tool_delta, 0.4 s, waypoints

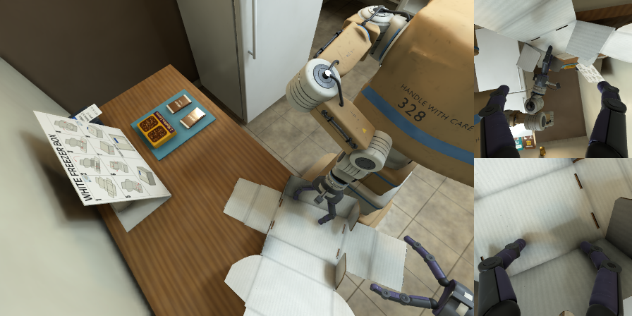R 183 735 173, -34 90 -29, -66 -1 75, 91, tips 0 -54 146, 0 54 147. L 335 614 8, -64 38 66, -74 -11 -66, 126, tips 0 81 142, 0 -81 142. Base. Camera 1574, -7 89 45, 100 8 0

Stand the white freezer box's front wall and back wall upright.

R500499496500499501497t500502500i500499500 L500500500t500500500i500500500
